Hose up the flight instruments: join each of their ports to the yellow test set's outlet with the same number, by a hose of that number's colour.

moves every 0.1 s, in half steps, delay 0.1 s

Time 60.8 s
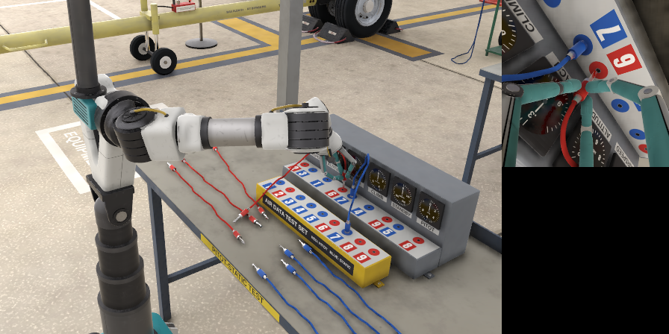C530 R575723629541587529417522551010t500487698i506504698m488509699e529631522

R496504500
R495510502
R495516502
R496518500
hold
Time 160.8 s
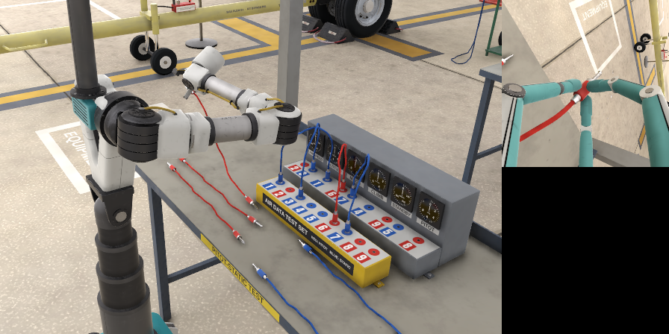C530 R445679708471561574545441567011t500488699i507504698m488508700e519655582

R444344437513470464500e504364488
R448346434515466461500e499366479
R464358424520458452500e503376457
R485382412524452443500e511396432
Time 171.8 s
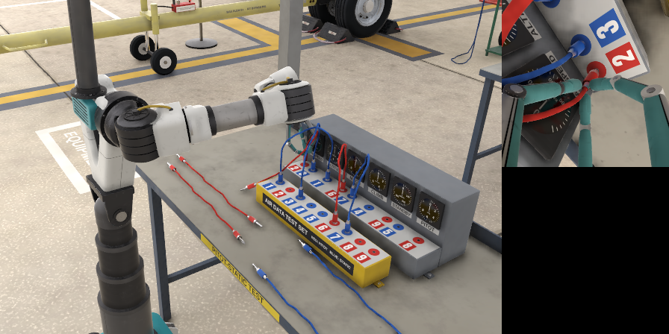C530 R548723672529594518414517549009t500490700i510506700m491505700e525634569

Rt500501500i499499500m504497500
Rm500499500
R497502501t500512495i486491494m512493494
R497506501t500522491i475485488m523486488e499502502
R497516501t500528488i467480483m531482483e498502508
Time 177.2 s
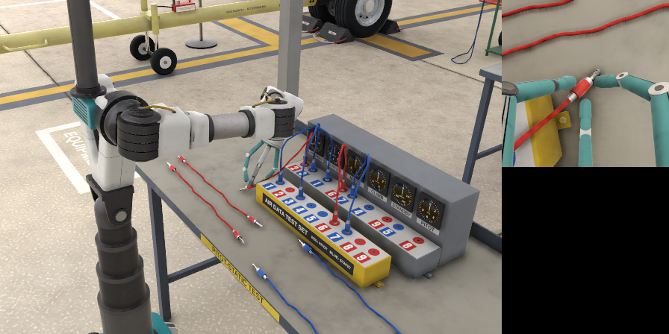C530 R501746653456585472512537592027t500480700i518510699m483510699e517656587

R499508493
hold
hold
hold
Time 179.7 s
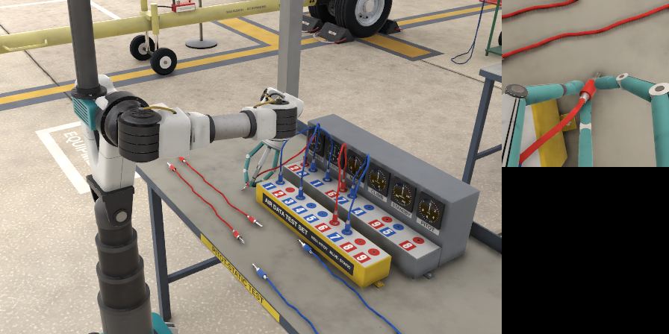C530 R502743652457586472512536592011t500492698i516511698m492504698e518654586

R496328500517466511500t500507498i490493497m511497497e512418486
R498324499522454515500e506426487
R498322499528442520500i489492495m511497496e502430487
R499326493532434520500
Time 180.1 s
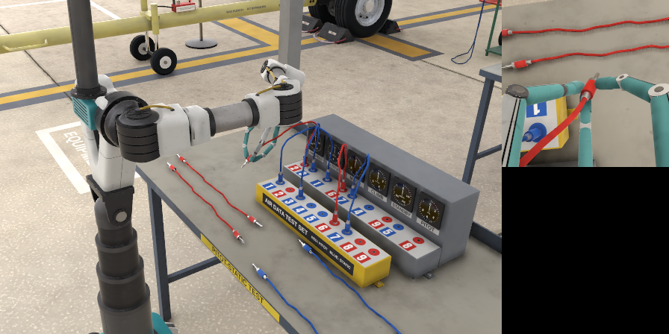C530 R502717652457586472495529596010t500493698i516511699m493504698e520640582

R508356466540424513500t500508497i488491495m512496495e513416455
R519400436545416500500t500509497i486490495m514495495e529434410
R528458411546424474500t500508497i487491495m511497496e544460370
R531508402546436452500t500507498i488492496m510498497
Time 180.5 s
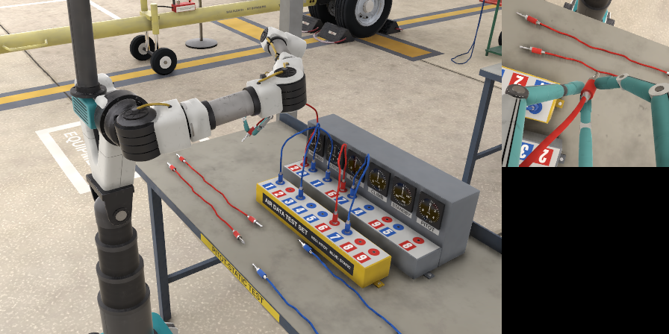C530 R504692647465590475450504586010t500493698i516511699m493504698e524626569

R534548405544450433500
R538574418543460418500
R543590432543470414500
R548600448539480417500
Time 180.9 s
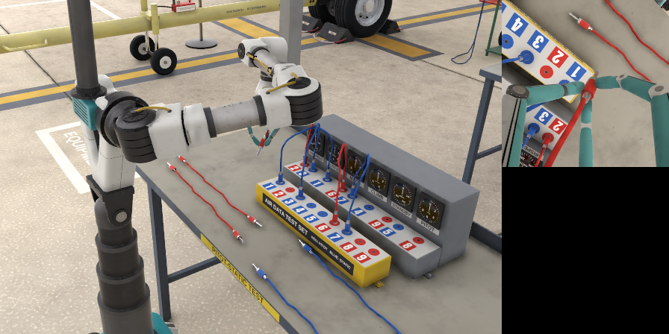C530 R514701632508600494429509570010t500493698i516511699m493505698e530628545

R553602461536488427500
R558590482527492446500
R560574501519496467500i487493495m511497496e503556468
R547544510509498482500t500509497i488492496m510493496
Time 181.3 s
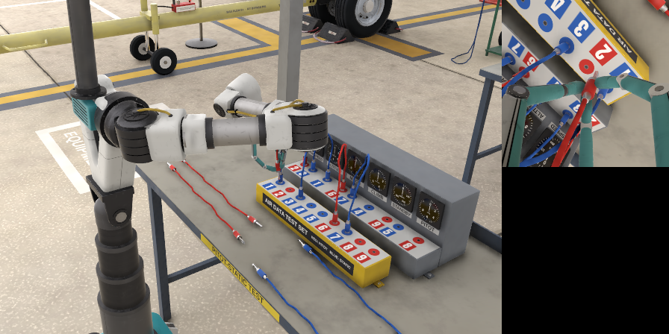C530 R525715627542590512430523568010t500493698i517511699m493505698e531638536

R525522508
hold
R500500500501500498500
hold
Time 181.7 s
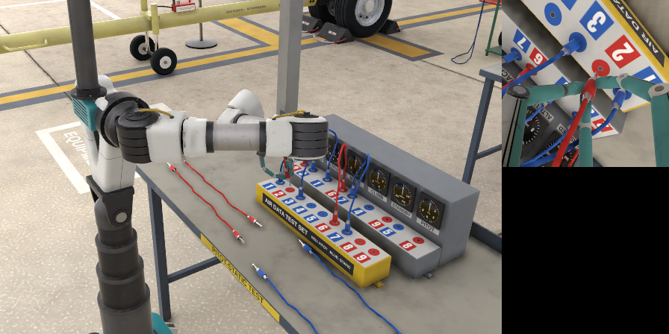C530 R531721629549586516432526568010t500494698i517511699m493504698e531641535

hold
hold
R499498502499500502500
R507502504496500513500
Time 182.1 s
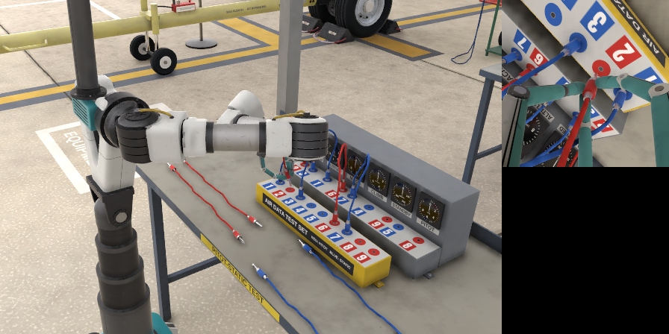C530 R532721628549586516432526568009t500494698i517511699m494503698e531642534

R514506507489500526500t500509497i486491495m511494496
R522510509486500538500
R522510511485500539500
R516506508489500530500t500510497i485490495m512494495
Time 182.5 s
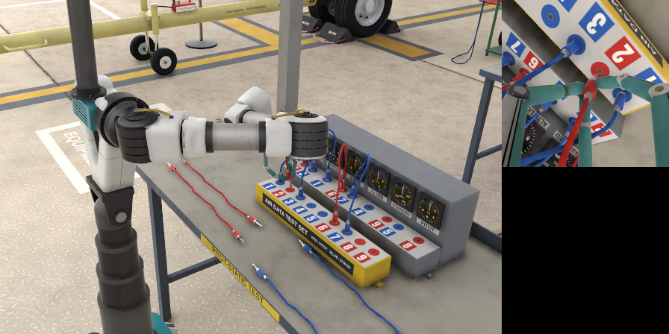C530 R533722629539591512429521567009t500495698i517511699m494503698e531640534

hold
Rt500510496i484489494m513493494
Rt500511496i483489494
Rm514492494
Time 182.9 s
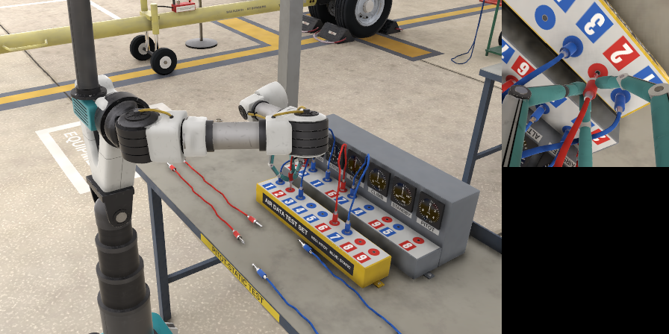C530 R535724629526596508427514566008t500495698i517511699m494503698e531639534

Rt500511496
Ri482488493
R496498500t500512495m515492493
R494500499i481487493m515491493
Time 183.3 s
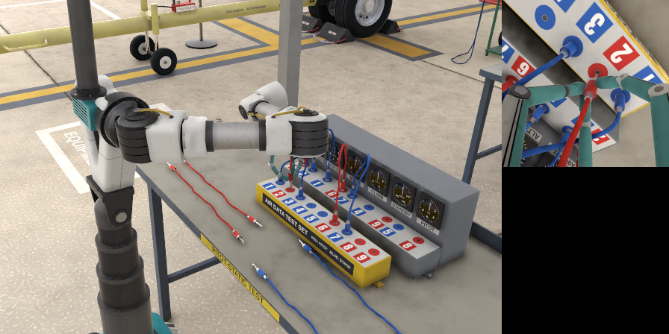C530 R535724629526596508427514566008t500495698i517511699m494503698e531639534

R495502502
R496506503t500512495m516491493
R499508506
R499510506
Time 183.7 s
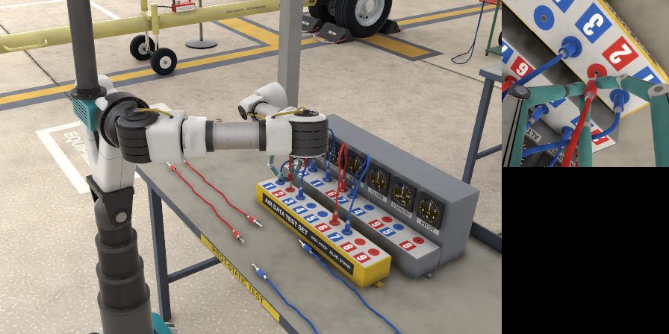C530 R534724629526596508427514567008t500495698i516511700m494503698e531640535

R498508504
R497512501
R498514499
R498516499
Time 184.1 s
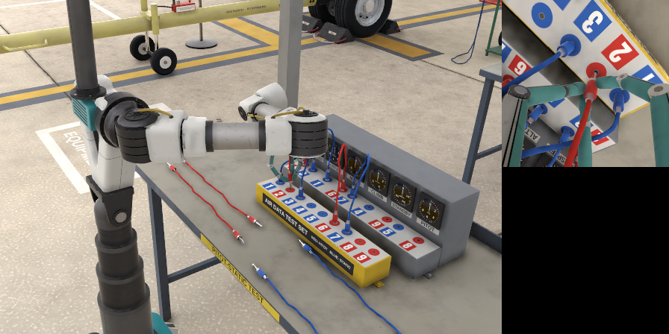C530 R534725630526596509427514567008t500496698i516511699m494503698e531640535

hold
R501514498
hold
hold
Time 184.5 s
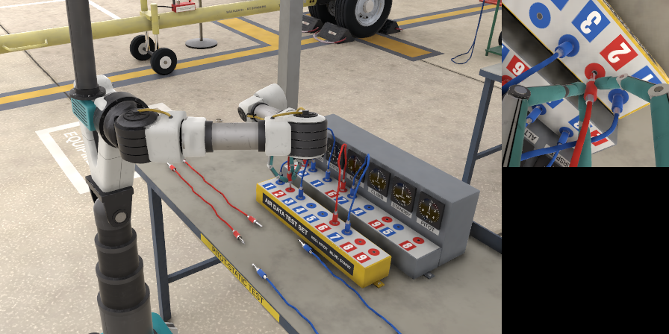C530 R534726630526596509427514566007t500495698i516511699m494502698e531641535

R501504498
R501496498
R503486499
R502482501
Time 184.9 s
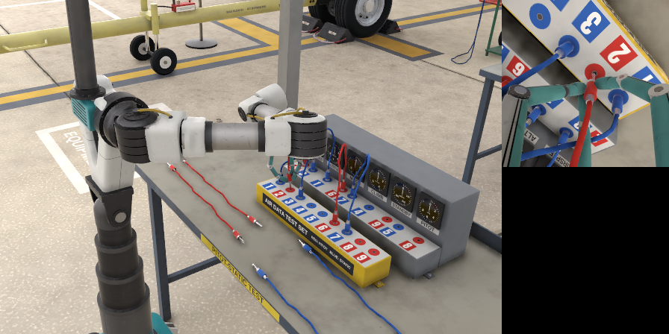C530 R534725630526596509427514566007t500495698i516511699m494502698e531640535

R499482502
hold
hold
hold
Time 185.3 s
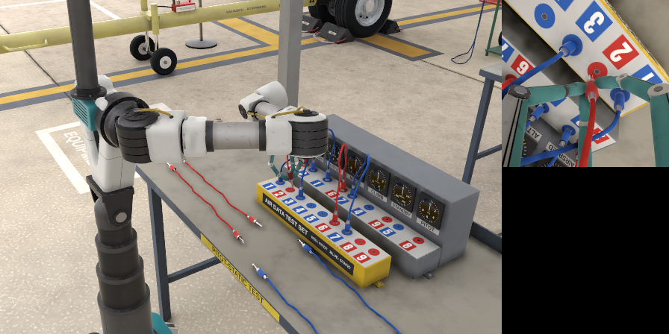C530 R534724630526596508427514566007t500496698i516511699m495502698e531639535

hold
R502496496500500513500
R507494495498500526500
R512494493499500538500e499496475
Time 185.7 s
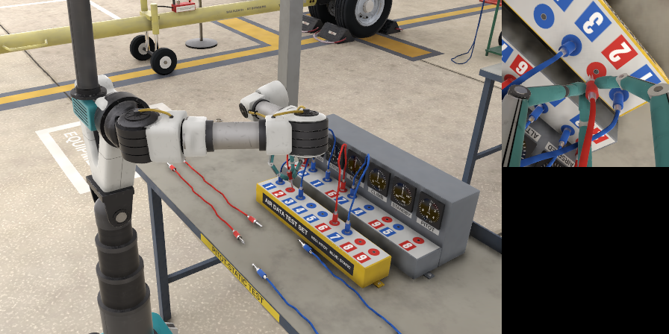C530 R534723630523597508426512566007t500496698i516511699m495502698e531639535

R511494492498500539500e499496479
R507494495501500530500e499496488
Re499498493
hold
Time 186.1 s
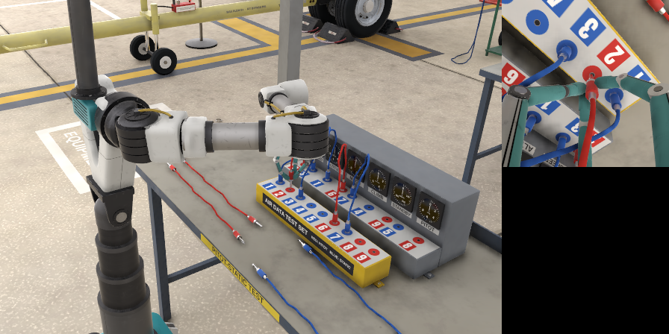C530 R535723628504600508425498566007t500496698i516511699m495502698e531639532

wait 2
R497498501
R496502503
R497510505
R496514507
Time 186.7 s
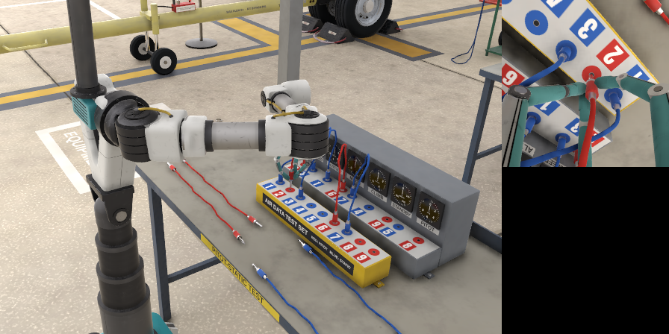C530 R535723628503600508425497566007t500496698i516511699m495502698e531638531

R497512505
hold
hold
hold
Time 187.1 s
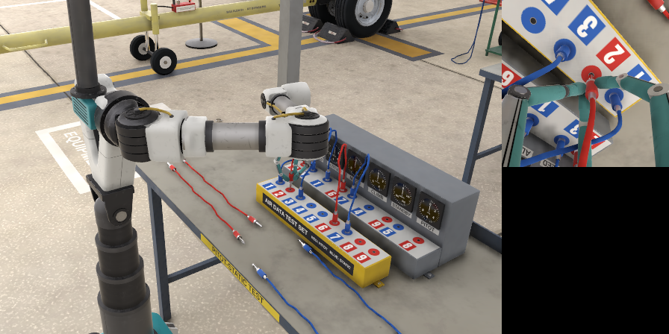C530 R535725629503600508425496566007t500496698i516511699m495502698e531639532

R498498504
R499500506
R498504508
R498508508
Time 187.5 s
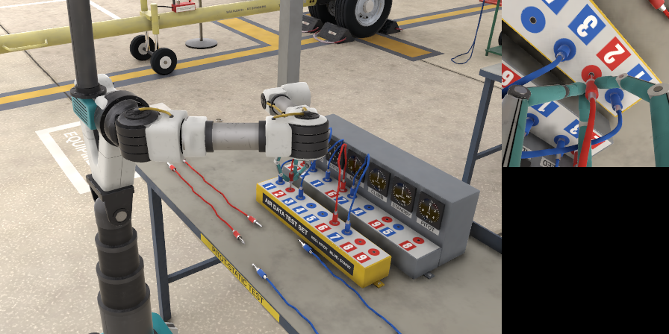C530 R535725629503600508425496566007t500496698i516511699m495502698e531640533

R497508505
R498510504
R497512501
R497514501
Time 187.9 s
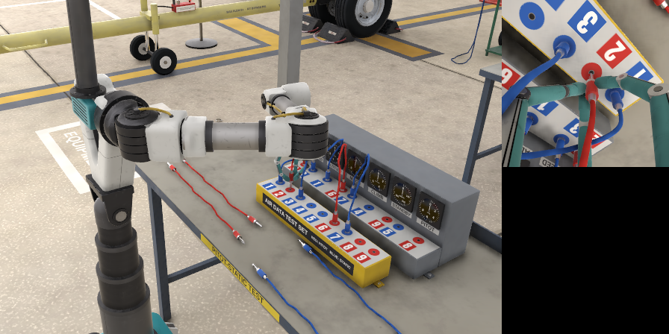C530 R536726630503600509425496566007t500496698i516511699m495502698e531640534

R496518498
R496520498
hold
hold
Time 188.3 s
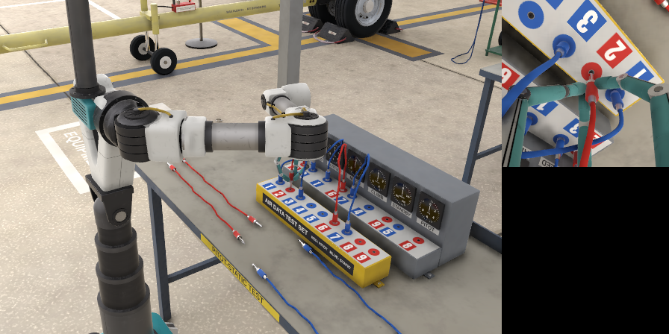C530 R536726631503600509425496566007t500496698i516511699m494502698e531641534

hold
R496506498
R496496498
R496488498
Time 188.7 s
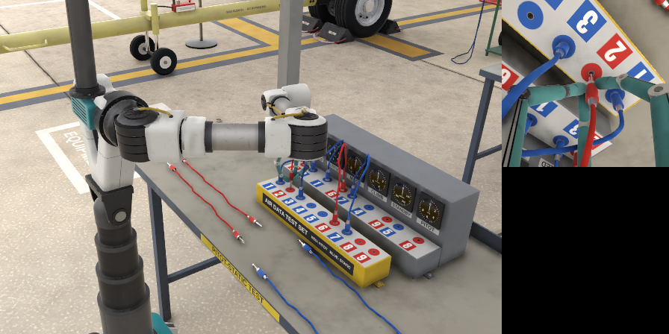C530 R536727631503600509425496566007t500496698i516511699m494502698e531641534

R497482501498500499500
hold
Ri481488493
hold
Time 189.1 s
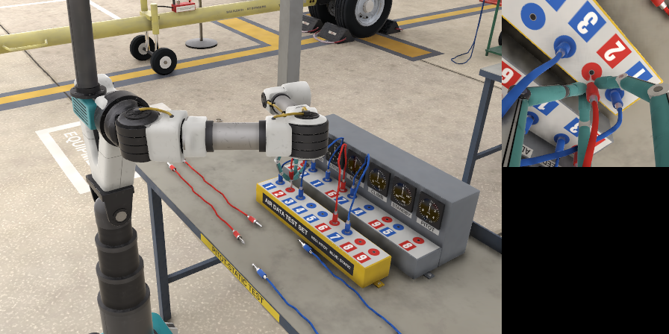C530 R536725630503600508425497566007t500496698i516511699m494502698e531640534

hold
R497496501
hold
R495496497
R491496491
R490496488
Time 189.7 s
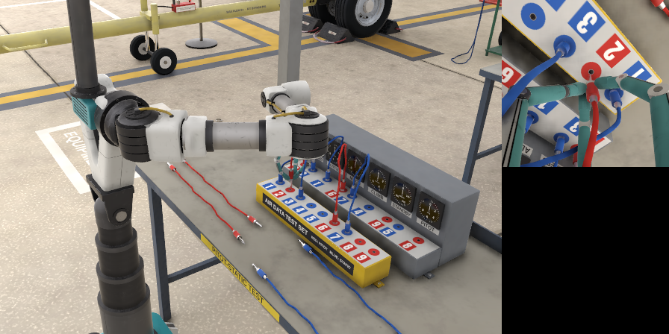C530 R535725630503600508425497566007t500496698i516511699m494502698e531640534

hold
hold
hold
hold
R497502501
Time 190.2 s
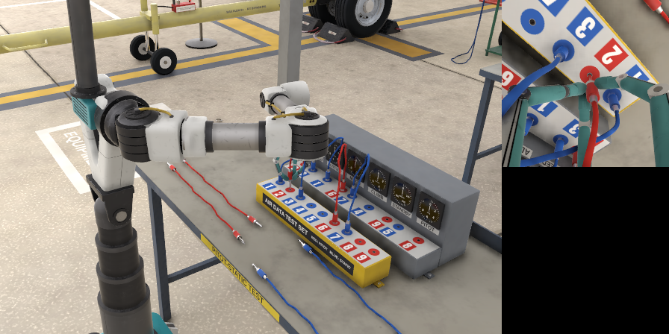C530 R535724629503600508425497566007t500496698i516511699m494502698e531640532

R498506504
hold
hold
hold
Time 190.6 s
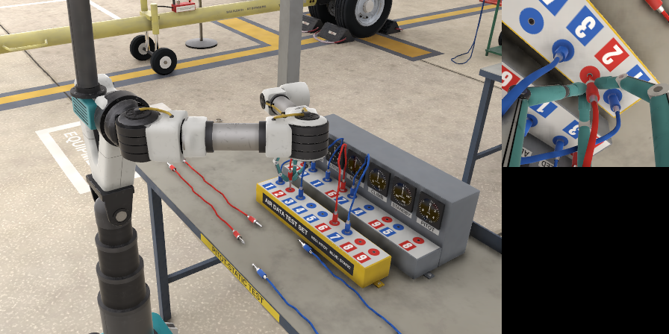C530 R535725629503600508425497566007t500496698i516511699m494502698e531640533

hold
R496504503
R497508505
R499510506
R499508506
R498508504
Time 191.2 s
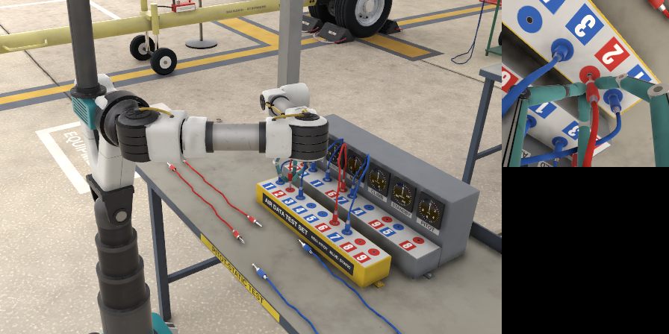C530 R535726630503600508425497566007t500496698i516511699m494502698e531641533

R496508500
R496510498
R498508499t500508498i487491496m510496496
R497504501
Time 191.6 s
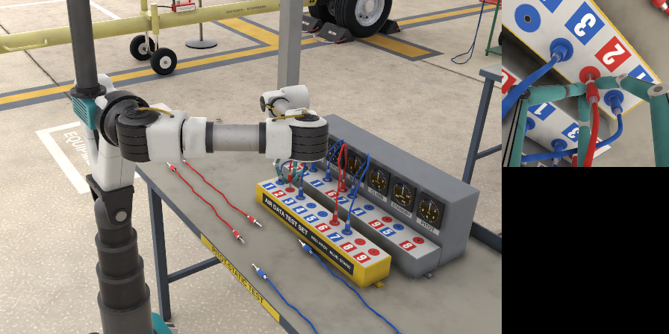C530 R535728630503600508425497566007t500496698i516511699m494502698e531642534

hold
Rt500509497i485491495m512495496
Rt500511496i483489494m514494494
Rt500512495i481488493m516493493
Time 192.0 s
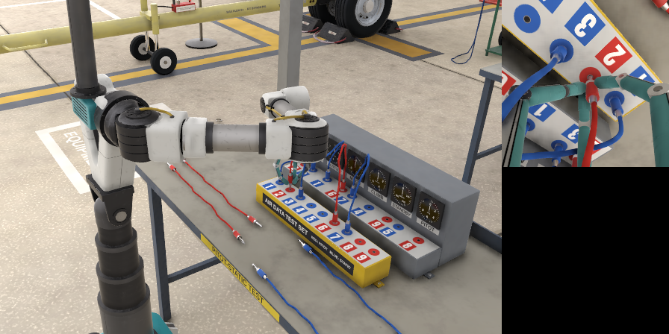C530 R535729630503600508425497566007t500495698i516510699m494502698e531642534

Rt500513494i480488492m517492492
R498502499t500519492i473484488m524488488
R498502495t500520491i471482487m525487487
R499506493t500520491i471482487m526487486
R498512495t500520491
R499516497
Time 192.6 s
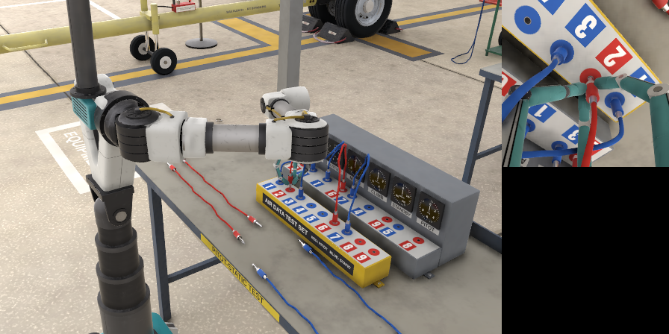C530 R535729629503600508425497566006t500496697i515511699m495502698e531642533

R498520499
R500522500
R499522502
R497516501
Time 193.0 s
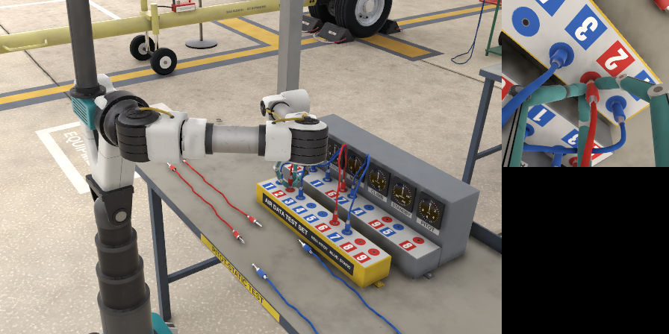C530 R535731629503600508425496566006t500496697i515511699m495501698e531643533

hold
R498514499
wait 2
R497508501499500497500t500517493i474483489m523489489
R496502500498500495500t500504497i484489494m510496495
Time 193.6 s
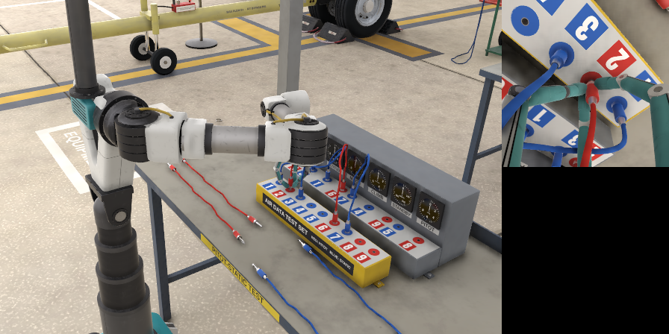C530 R535732629503600509425496566006t500497697i515511699m495501698e531644533

R494502499497500492500t500491501i496496499m495504500e501492503
R493502501496500489500t500486502i501498501m490508502
R490500502497500487500t500487502m490510502
R489492504498500486500t500493501m492509502
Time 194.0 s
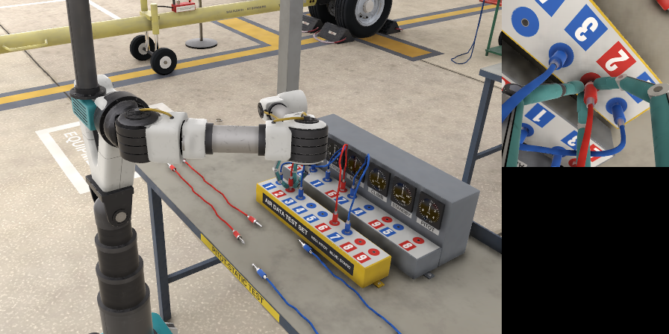C530 R535732629507600507425500566019t500485699i516510699m488506699e531643534

R486476502498500486500m495505501
R486460502499500488500i499499500m497503501
R487450503498500490500i499500500
R489448504499500493500m500501500
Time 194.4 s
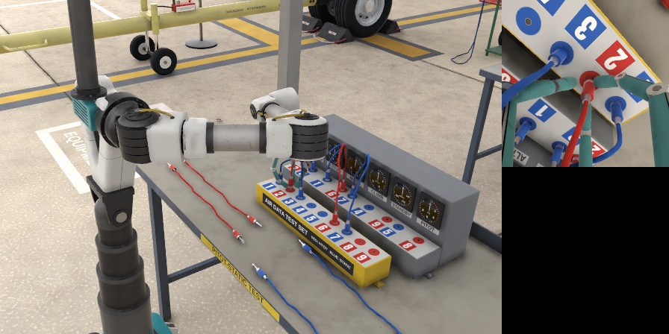C530 R534729629513599507425506566027t500481699i516509700m481512700e531641535

R493462501m500499500
Rm501498500
hold
R497496501t500501501m501498500
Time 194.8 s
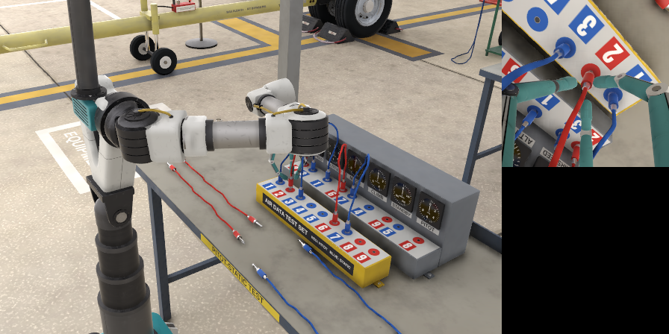C530 R533723630516598506425508566026t500481699i516509700m482511700e531638535

hold
hold
Rm500499500
Rt500507500i495497500m505497500
hold
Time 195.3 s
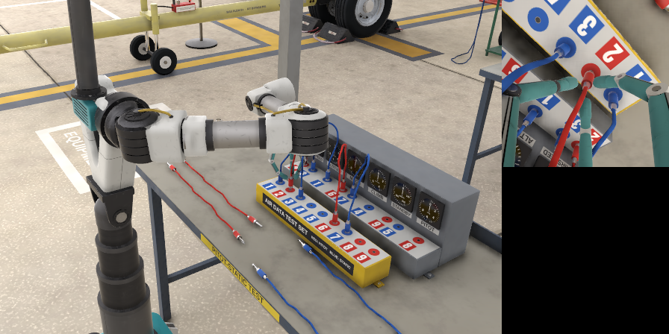C530 R533723630516598506425508566024t500482700i516509700m484509700e531638535

Rt500507500i495497500m505497500
R497500501t500507500i495497500m505497500
Rt500507500i495497500m505497500
Rt500502499i495497500m505497500
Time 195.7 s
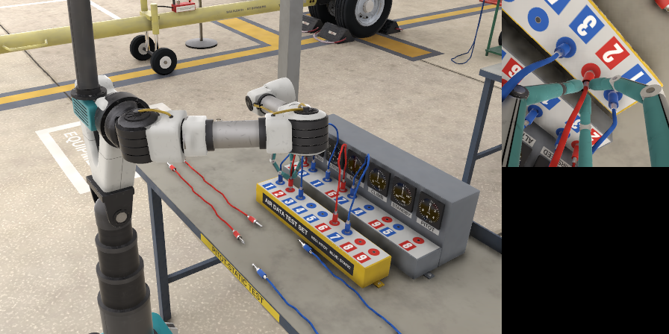C530 R533723630516598506426508566009t500491700i510506700m490506700e531638535

Ri500500499m505497500
Rt500510496i490494496m509495496
Rt500523491i475486487m524487487
Rt500528488i469482484m529484483
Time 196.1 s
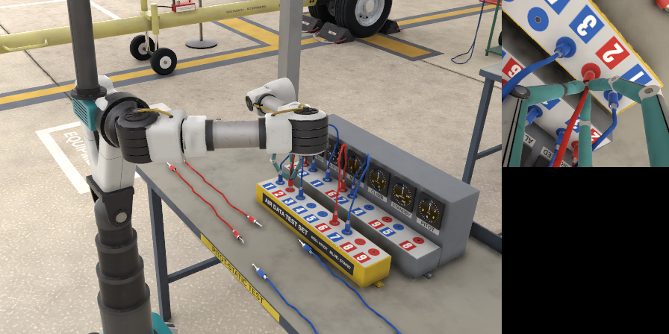C530 R533723630516598506426508566004t500493700i509505700m494503700e531638535

Rt500529487i466480481m532481481
Rt500531485i462478478m535479478
Rt500534483i459476475m539477475
hold
Rt500530486i462478478m535480478
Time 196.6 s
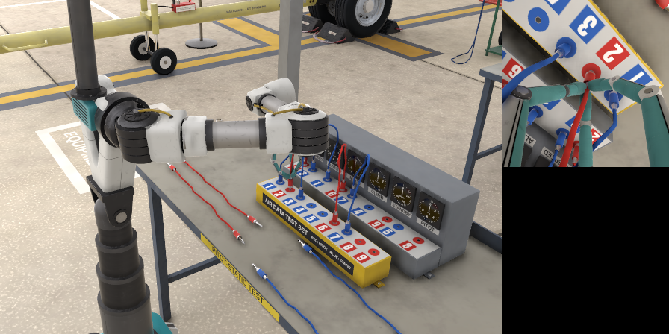C530 R533723630516598506426508566001t500496698i509505699m495503699e531638535

Rt500525489i466480481m532481481
R497504501t500520492i472484486m526485486
R497510501t500515495i478487491m519489491
R497520501t500510497i485491494m512493494
R496532500t500508498i487492495m511494495
R496544498t500510497i485492494m512493494
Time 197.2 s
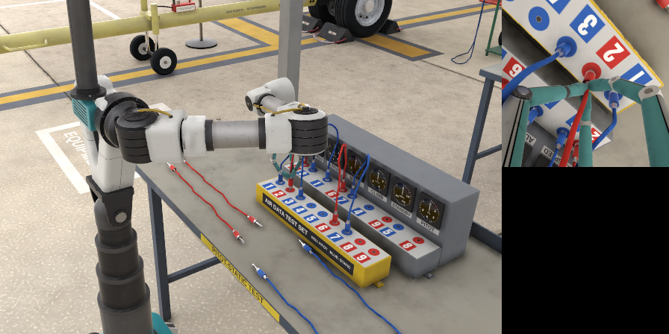C530 R533722630517598507426508566000t500497698i509505700m494503700e531638535

R496554498t500511497i484491494m514492494
R498552499t500512496i483490493m515491493
R497544501t500513496i481489492m516490492
R497538501i480488492m518489492
